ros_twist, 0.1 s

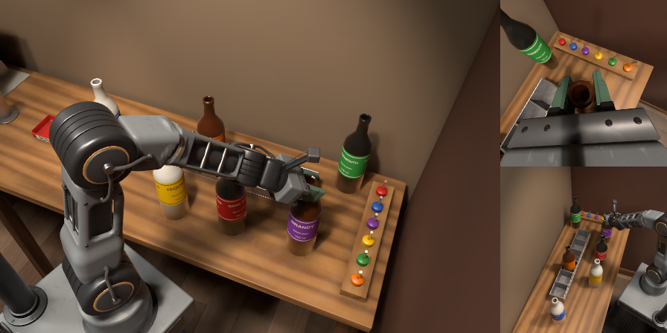R 492 -189 1057, 63 -52 -58, -64 -77 0, 29. Camera -84 -461 1844, 52 40 -76, 62 -78 1

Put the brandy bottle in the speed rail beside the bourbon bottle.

twist: {linear: {x: 0.007, y: 0.006, z: 0.070}, angular: {x: 0.00, y: 0.00, z: 0.00}}
gripper: {position: 0.018}
